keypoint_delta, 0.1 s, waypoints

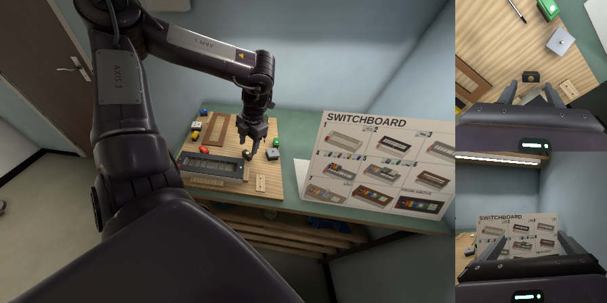R 442 220 79, 36 7 93, 93 -11 -35, 110. L 78 412 410, 0 100 0, 58 0 -82, 58. Base. Head 50 47. Camera 1365, 0 73 68, 100 0 0

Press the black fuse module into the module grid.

R501500500500500499500500499 L501510502505499504496500497 B500500500 E499500
